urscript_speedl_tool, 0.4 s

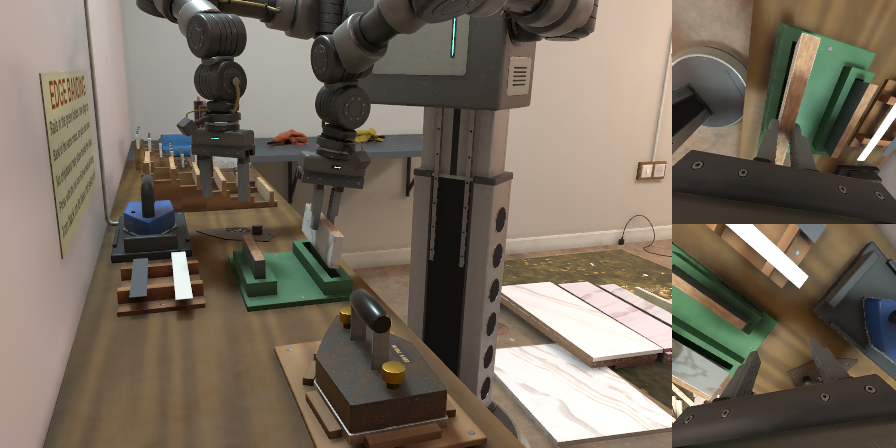R -209 235 1073, 0 100 0, -93 0 38, 68. L -21 269 986, -16 99 0, -95 -15 -29, 16. Camera 367, 0 26 96, 100 -1 0

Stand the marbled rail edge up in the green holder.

speedl(in_tool([0.000, 0.000, 0.000, 0.00, 0.00, 0.00]), a=5) # right
rq_move(96) # right
speedl(in_tool([0.005, -0.005, 0.037, -0.02, 0.00, 0.00]), a=5) # left
rq_move(255) # left
